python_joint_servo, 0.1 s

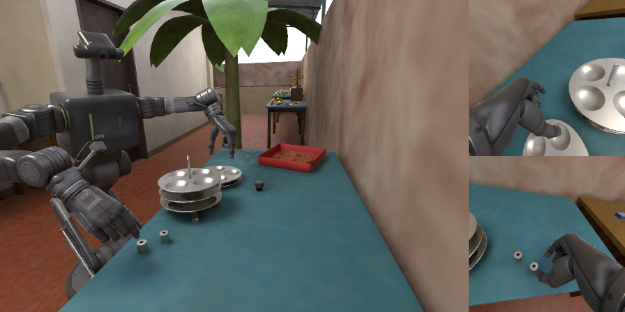R joints 87 54 -77 83 -97 47 -144, 646 -254 75, 0 42 -91, 100 0 0, 21, tips 15 22 125, 15 71 126, 6 43 74, -10 40 66, -21 39 60. L joints 102 46 -82 102 67 -69 63, 591 154 151, 0 -21 -98, -100 0 0, 56, tips 15 2 124, 15 -96 125, 6 -44 74, -10 -40 66, -22 -39 59. Torso joints 176. Base. Camera 1155 -502 407, -58 76 -30, 80 60 -3
right.servo_j([1.514, 0.940, -1.345, 1.452, -1.694, 0.827, -2.507])
right.gripper.move(0.021)
right.move_thumb(0.015, 0.022, 0.125)
right.move_index(0.015, 0.071, 0.126)
right.move_middle(0.006, 0.043, 0.074)
right.move_ring(-0.010, 0.040, 0.066)
right.move_little(-0.021, 0.039, 0.060)
left.servo_j([1.774, 0.808, -1.440, 1.776, 1.176, -1.205, 1.095])
left.gripper.move(0.056)
left.move_thumb(0.015, 0.002, 0.124)
left.move_index(0.015, -0.096, 0.125)
left.move_middle(0.006, -0.044, 0.074)
left.move_ring(-0.010, -0.040, 0.066)
left.move_little(-0.022, -0.039, 0.059)
torso.move(0.176)
base.move(0.000, 0.000, 0.000)

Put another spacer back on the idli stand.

right.servo_j([1.502, 0.934, -1.350, 1.453, -1.707, 0.813, -2.497])
right.gripper.move(0.020)
right.move_thumb(0.015, 0.022, 0.124)
right.move_middle(0.006, 0.043, 0.075)
right.move_ring(-0.011, 0.040, 0.066)
